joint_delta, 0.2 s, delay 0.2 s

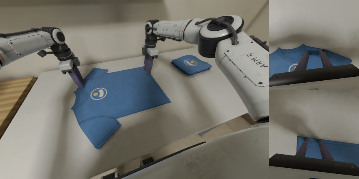R joints 103 20 -124 40 -59 82 -76, 636 -279 802, 0 0 -100, -100 0 0, 46. L joints 100 10 -114 39 113 -84 -64, 634 162 802, 0 0 -100, 100 0 0, 46. Torso joints 213. Base. Head -18 47. Camera 146 -25 1182, 65 -21 -73, -31 -95 0

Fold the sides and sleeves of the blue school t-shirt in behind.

R494501500501498493500500 L493502501505496508504500
